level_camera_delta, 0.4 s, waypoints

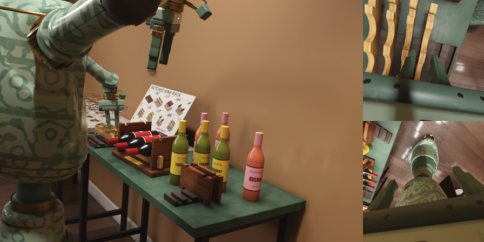R -50 44 882, -13 99 9, -16 7 -99, 110. L -287 402 1701, 16 96 -23, -82 0 -57, 30. Base. Camera 495, 2 20 98, 100 -9 0

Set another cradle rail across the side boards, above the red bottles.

R500500500 L500551500500500500500 B500500500
